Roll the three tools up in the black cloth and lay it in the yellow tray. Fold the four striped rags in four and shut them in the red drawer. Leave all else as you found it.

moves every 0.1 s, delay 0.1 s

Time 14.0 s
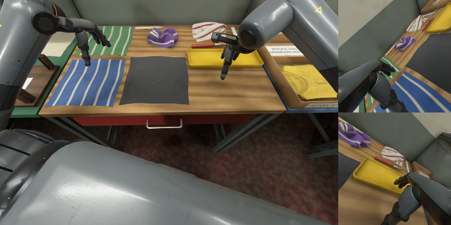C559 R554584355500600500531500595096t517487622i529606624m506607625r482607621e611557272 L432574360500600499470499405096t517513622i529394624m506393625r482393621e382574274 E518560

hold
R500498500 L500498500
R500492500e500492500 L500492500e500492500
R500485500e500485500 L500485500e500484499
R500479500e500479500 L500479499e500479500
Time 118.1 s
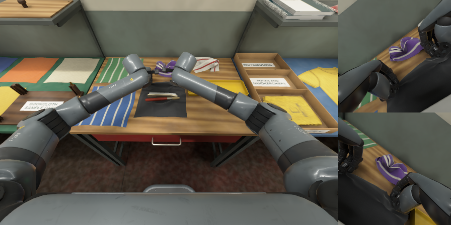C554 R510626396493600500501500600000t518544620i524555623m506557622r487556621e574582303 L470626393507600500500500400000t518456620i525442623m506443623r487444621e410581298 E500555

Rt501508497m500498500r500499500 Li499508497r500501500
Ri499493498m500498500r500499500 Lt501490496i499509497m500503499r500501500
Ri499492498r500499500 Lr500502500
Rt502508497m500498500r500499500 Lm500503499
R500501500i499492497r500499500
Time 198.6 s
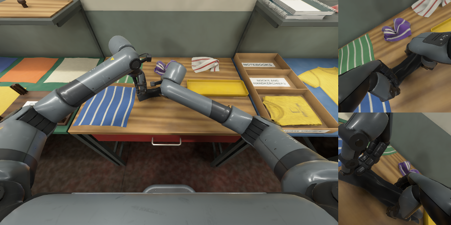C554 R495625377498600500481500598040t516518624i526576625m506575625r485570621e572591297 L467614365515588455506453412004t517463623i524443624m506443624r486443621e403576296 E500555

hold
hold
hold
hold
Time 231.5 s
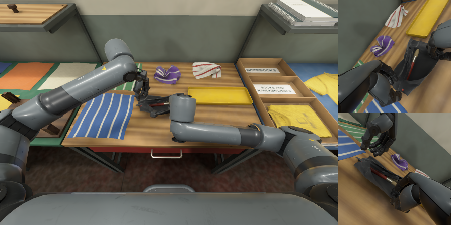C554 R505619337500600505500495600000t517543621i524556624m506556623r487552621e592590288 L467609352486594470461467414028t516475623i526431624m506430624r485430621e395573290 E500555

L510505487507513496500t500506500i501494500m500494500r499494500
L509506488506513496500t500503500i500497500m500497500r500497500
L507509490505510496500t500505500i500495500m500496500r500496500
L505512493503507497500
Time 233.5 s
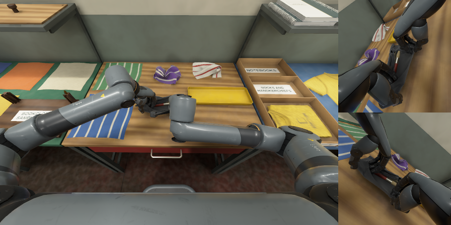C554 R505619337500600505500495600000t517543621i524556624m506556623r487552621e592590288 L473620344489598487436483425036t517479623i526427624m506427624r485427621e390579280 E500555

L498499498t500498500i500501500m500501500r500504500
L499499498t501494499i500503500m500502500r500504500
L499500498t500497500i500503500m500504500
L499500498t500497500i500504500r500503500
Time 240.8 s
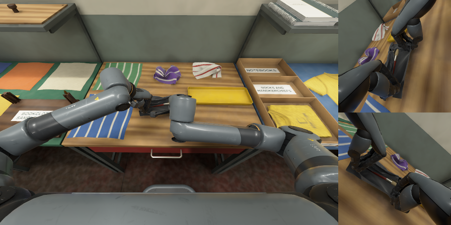C554 R505619337500600505500495600000t517543621i524556624m506556623r487552621e592590288 L470620341489598487437483425000t515459624i524451624m506451625r487452621e387578276 E500555

L499504501502499498500t502490496i500504498m500502498r500498500
L498505502503498498500t502495499i500499500m500499499r500497500
L497506502503498498500t501503500i500496499m500492499r499492500
L498506500503499498500t501504500i501492500m500492499r499492500
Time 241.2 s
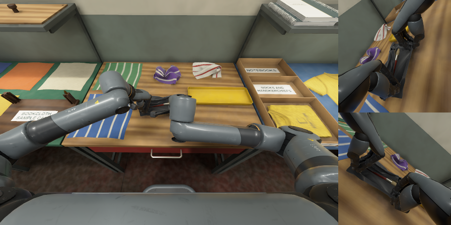C554 R505619337500600505500495600000t517543621i524556624m506556623r487552621e592590288 L469622342492599490438487423000t516460624i524451624m506449625r487450621e386579274 E500555

L498505497t502504500i501492500m500493500
L497503495t501502500i500495501m500498500
L498502493
L499501491m500501500
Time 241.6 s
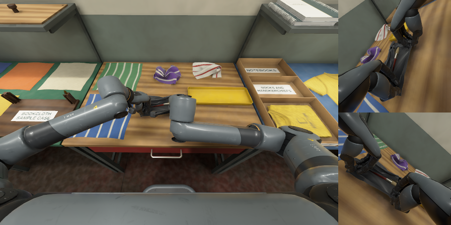C554 R505619337500600505500495600000t517543621i524556624m506556623r487552621e592590288 L468624340493599492438489422005t517464624i524443625m506442624r487443621e385579271 E500555

L499500490
L499500491500501500500
L499500491
L499501490500501500500
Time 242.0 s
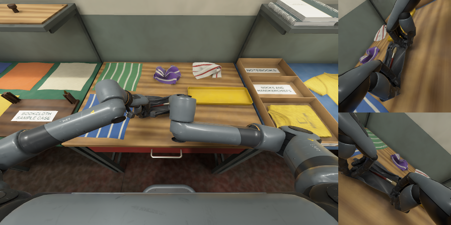C554 R505619337500600505500495600000t517543621i524556624m506556623r487552621e592590288 L468624336493599492437490423004t517463624i524443625m506443624r487443621e383579268 E500555

L499501490500502500500
L499500489e495493495
L499500489500502500500
L500500489500503500500t500501500i500499500m500499500r500499500
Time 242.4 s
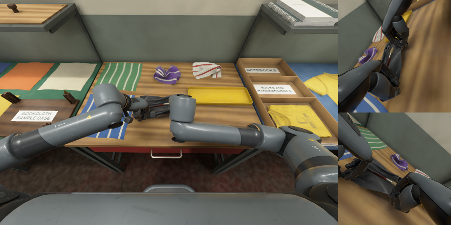C554 R505619337500600505500495600000t517543621i524556624m506556623r487552621e592590288 L467624332493599492436490424004t517463624i524443625m506443624r487443621e381577266 E500555

L500498490500506500500
L500494491500510499500t500502500i500498500m500498500r500498500
L500492494501512498500t500503500i500497500m500497500r500497500
L500491496501514498500m500498500
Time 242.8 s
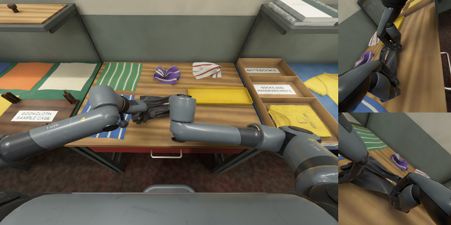C554 R505619337500600505500495600000t517543621i524556624m506556623r487552621e592590288 L467623328493600494427491432007t517465624i525441625m506441624r486441621e379574263 E500555

L500491498501515498500t500504500i500496500m500496500r500496500
L500493500501515498500t500502500i500498500m500498500r500498500
L501494501501515498500t500505500i500495500m500495500r500495500
L501495502501515498500t500502500i500498500m500498500r500498500
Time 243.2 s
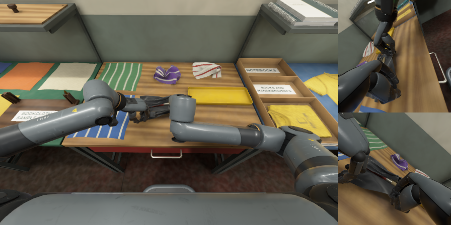C554 R505619337500600505500495600000t517543621i524556624m506556623r487552621e592590288 L467619327495600497414494450015t517469624i525438625m506438624r486437621e377568263 E500555

L502496504501514498500t500506500i501494500m500494500r499494500
L503497506501514498500t500502500i500498500m500498500r500498500
L504498508501514498500t500507500i501494500m500494500r499494500
L504498508500513498500t500502500i500498500m500498500r500499500
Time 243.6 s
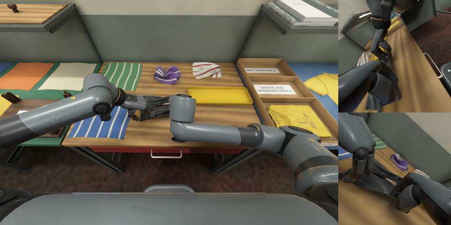C554 R505619337500600505500495600000t517543621i524556624m506556623r487552621e592590288 L469618329498600500405498470024t517473624i525433625m506433624r486432621e378567266 E500555

L503499506500509499500t500507500i501494500m500494500r499494500
L501499504500506499500m500495500
L501500502
hold
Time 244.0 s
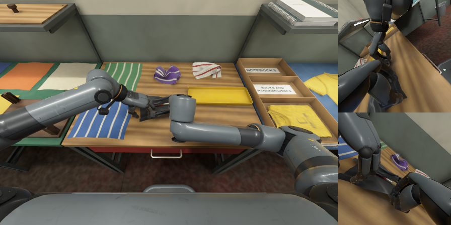C554 R505619337500600505500495600000t517543621i524556624m506556623r487552621e592590288 L470618332500600500402500483037t517480624i526427625m506426624r485426621e380568270 E500555

L500500500i500499500
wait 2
L501501501
L502503502500499500500
L504506504500497500500
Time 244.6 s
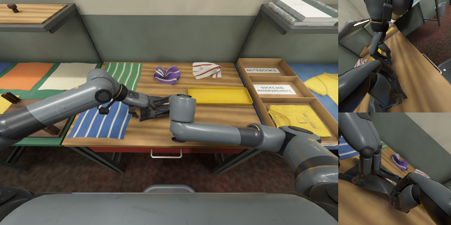C554 R505619337500600505500495600000t517543621i524556624m506556623r487552621e592590288 L470618332500600500402500483039t517481624i526426625m506425624r485426621e380568271 E500555

L505507506500496500500
L506508506500497500500
L505509505501497500500
L503509503
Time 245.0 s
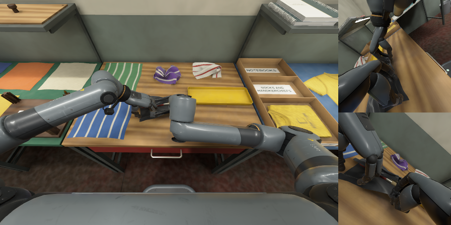C554 R505619337500600505500495600000t517543621i524556624m506556623r487552621e592590288 L472621334500600499402500478039t517481624i526426625m506425624r485426621e382571272 E500555

L501509501500499500500
L500508500
L500507500
L501505500
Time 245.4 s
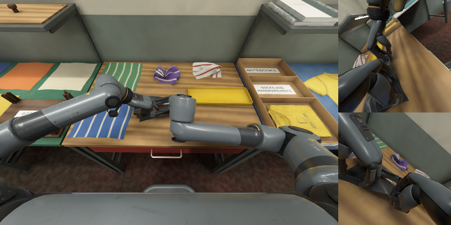C554 R505619337500600505500495600000t517543621i524556624m506556623r487552621e592590288 L473625335500600500403500476039t517481624i526426625m506425624r485426621e383573273 E500555

L501503500
hold
Lt500499500
hold
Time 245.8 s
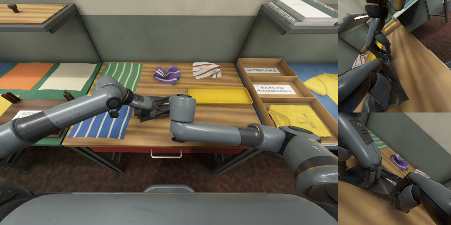C554 R505619337500600505500495600000t517543621i524556624m506556623r487552621e592590288 L473626335500600500403500476040t517482624i526426625m506425624r485426621e383574273 E500555

hold
Lt500496500i500502500m500501500r500504500
L501502500t501489498i500506499m500503499r501506500
L502502500t502481496i499510498m500505499
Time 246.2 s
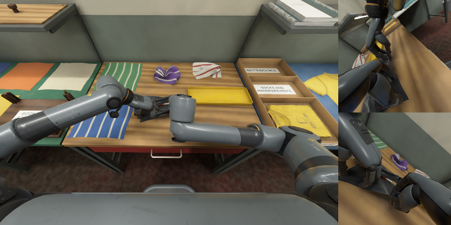C554 R505619337500600505500495600000t517543621i524556624m506556623r487552621e592590288 L473626335500600500403500476037t517480624i526427625m506426624r485428621e383574273 E500555

Lt502481496i499511498m500506499r500504500
L501502500t501487497i499509498m500505499r500503500
L501501500t500492498i499508498m500505499r500504500
Lt500495499i499507499m500505500r500504500
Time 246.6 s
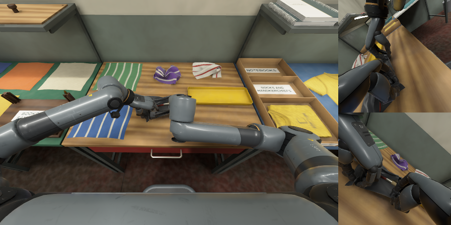C554 R505620337500600505500495600000t517543621i524556624m506556623r487552621e592590288 L474626335500600500403500476009t518460619i525436623m506433623r486433621e383574273 E500555

L501500501t500496499i500505499m500504500r500504500
L502500501t500496500i500504500m500504500r500504500
Lt500496499i500505499m500504499r500504500
L501500500t500495499r500504500
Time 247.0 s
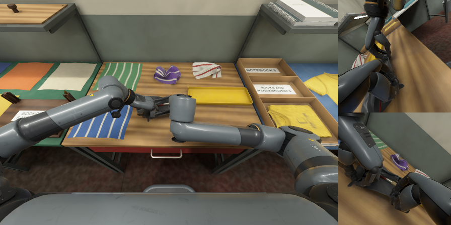C554 R505619337500600505500495600000t517543621i524556624m506556623r487552621e592590288 L474626335500600500403500476000t518457619i525442622m506438623r486439621e384575273 E500555

L502500500t501494498i500506499m500503500r500503500
Lr500502500
L502501500t501493498i499507498m500503500r500502500
L502501500i499507498r500502500
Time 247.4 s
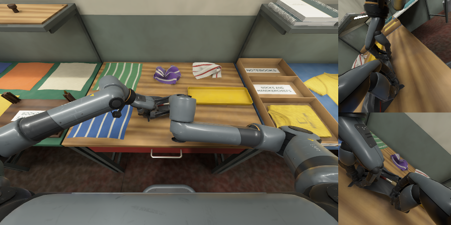C554 R505619337500600505500495600000t517543621i524556624m506556623r487552621e592590288 L475626336500600500403500476000t518457620i524443623m506441623r486442621e384575274 E500555

Lt501492497i499508498m500503500r500502500
L502501501t501491497r500502500
Lm500503499r500502500
Lt501489496i499509497m500503499r500502500
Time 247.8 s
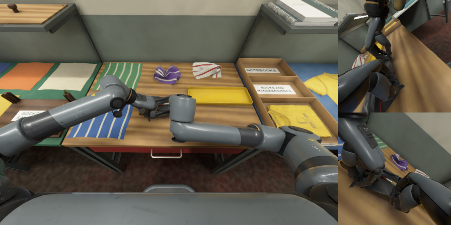C554 R505619337500600505500495600000t517543621i524556624m506556623r487552621e592590288 L476626336500600500403500476000t517457621i524443624m506443623r487445621e384575274 E500555

hold
Lm500503499r500501500
Lr500501500
Lm500503499
hold
Li499510497
hold
Lt502488496m500503499
R500501500 L500501499i499510496m500504499r500501500
R500502499 L500499499t502487495
R500502499 L499497499i499511496r500501500
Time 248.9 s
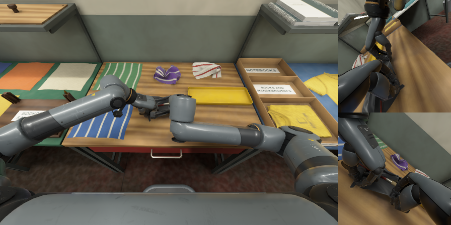C554 R505620337500600505500495600000t517543621i524556624m506556623r487552621e592590288 L476626336500600500403500476000t517457621i524444625m506444624r487447621e385575275 E500555

R500503499 L499495499m500504498r500501500
R500503499 L499494499t502487495
R500503499 L499494499
R500503499 L500495500
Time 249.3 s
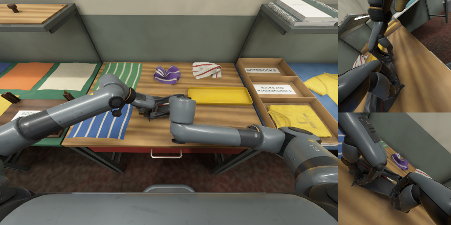C554 R505621336500600505500495600000t517543621i524556624m506556623r487552621e592590287 L475624335500600500403500476000t517457622i524443625m506444624r487448621e384574274 E500555

L500496500
R500501500
hold
hold
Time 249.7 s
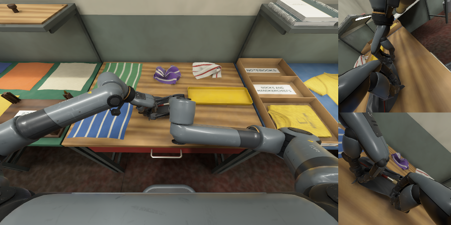C554 R505622336500600505500495600000t517543621i524556624m506556623r487552621e592590287 L475622335500600500403500476000t517457622i524443625m506444624r487448621e384574274 E500555

hold
B496500500
B483500500
B468500500
B459500500
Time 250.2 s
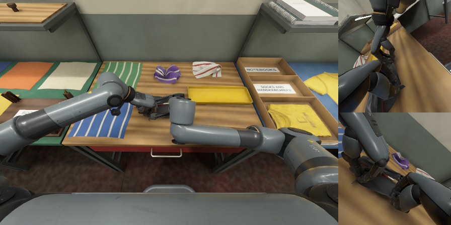C555 R505622335500600504500496600000t517543621i524556624m506556623r487552621e592590285 L475623335500600499403500476000t517457622i524443625m506444624r487448621e384573273 E500555

B459500500
B469500500
B485500500
hold
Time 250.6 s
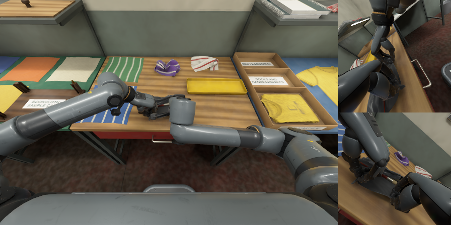C554 R505621337500600506500494600000t517543621i524556624m506556623r487552621e592591289 L475622336500600500403500476000t517457622i524443625m506444624r487448621e384574276 E500555

hold
hold
hold
hold
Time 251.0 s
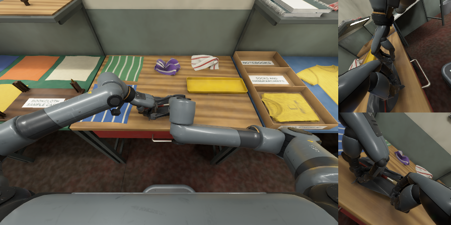C555 R505622336500600505500495600000t517543621i524556624m506556623r487552621e592590286 L475623335500600500403500476000t517457622i524443625m506444624r487448621e384574274 E500555

hold
hold
hold
hold
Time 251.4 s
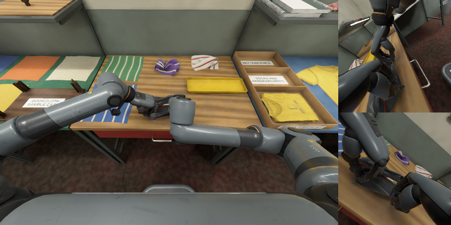C555 R505622336500600505500495600000t517543621i524556624m506556623r487552621e592590287 L475623335500600500403500476000t517457622i524443625m506444624r487448621e384574274 E500555

R500498500 L500497500
R500495502 L500495502
R500492503 L499492503
R500490504 L499490504
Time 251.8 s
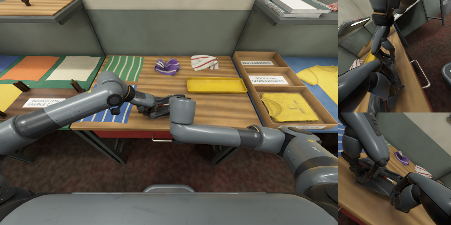C554 R505621336500600505500495600000t517543621i524556624m506556623r487552621e592590287 L475621336500600500403500476000t517457622i524443625m506444624r487448621e384573275 E500555

R500488505 L499489505
R500488506 L499488505
R500488507 L500488506
R501489507 L500488507
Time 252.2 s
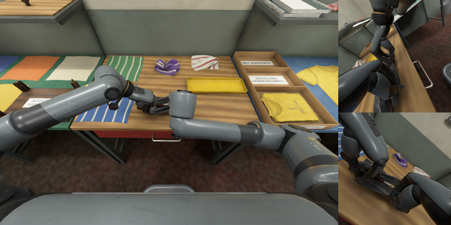C554 R505616339500600505500495600000t517543621i524556624m506556623r487552621e591589289 L475617338500600500403500476000t517457622i524443625m506444624r487448621e384572276 E500555

R501489508 L500489507
R500489509 L500489508
R500490510 L500490509
R500491510 L500492510
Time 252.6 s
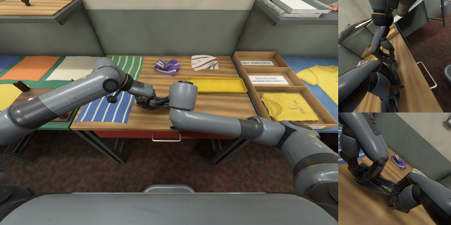C554 R505611342500600505500495600000t517543621i524556624m506556623r487552621e590587291 L475612341500600500403500476000t517457622i524443625m506444624r487448621e385570279 E500555

R500492511499500500500 L500492511
R500493512498500500500 L500492511
R500493511498500500500 L500493511
R500492511498500500500e497492507 L500493511
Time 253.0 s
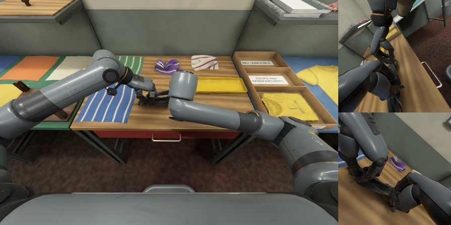C554 R505608347500600503500497600000t517543621i524556624m506556623r487552621e588585294 L475608346500600500403500476000t517457622i524443625m506444624r487448621e387569282 E500555

R500492511498500500500 L500492511
R500491511498500500500 L500491510
R500491510 L500491509
R500490510499500500500 L500490509
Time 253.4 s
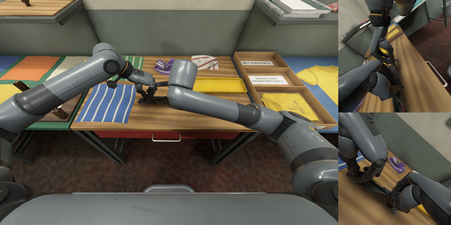C554 R505604352500600500500500600000t517543621i524556624m506556623r487552621e587583297 L475605350500600500403500476000t517457622i524443625m506444624r487448621e389569285 E500555

R500489509499500500500 L500490508
R500490508498500500500 L500489508
R500490509 L500489508
R500488508499500500500 L500489508
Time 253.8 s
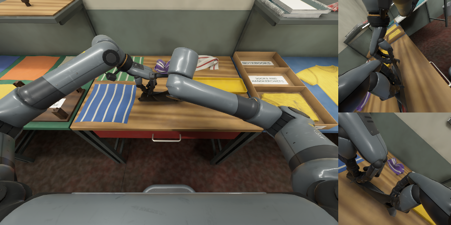C554 R505600356500600497500503600000t517543621i524556624m506556623r487552621e585580299 L475601354500600500403500476000t517457622i524443625m506444624r487448621e390567288 E500555

R500489507499500500500 L500489507
R500490507499500500500 L500490506
R500492505499500500500 L500492505
R500495503 L500494503
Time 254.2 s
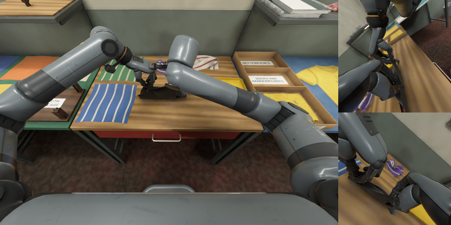C554 R505595359500600496500504600000t517543621i524556624m506556623r487552621e583578302 L475596358500600500403500476000t517457622i524443625m506444624r487448621e392566290 E500555

R500497501
R500498500
hold
hold
